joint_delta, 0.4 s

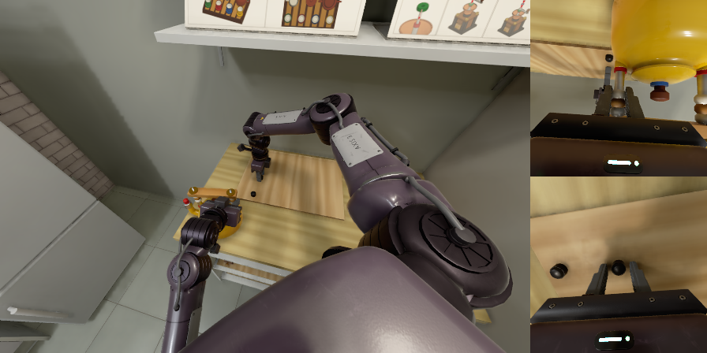R joints 92 36 -124 58 -61 18 -102, 589 -351 28, 0 0 -100, 62 -78 0, 36. L joints -3 -7 -37 110 -10 -57 -4, 464 -154 135, 55 -62 -57, 75 67 0, 21. Torso joints 799. Base. Head -35 48. Camera 120 -47 648, 55 -38 -75, -57 -82 0

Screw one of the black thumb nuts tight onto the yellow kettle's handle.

R497499500498502500500464 L501499500498500500500479 B500500500 E501500
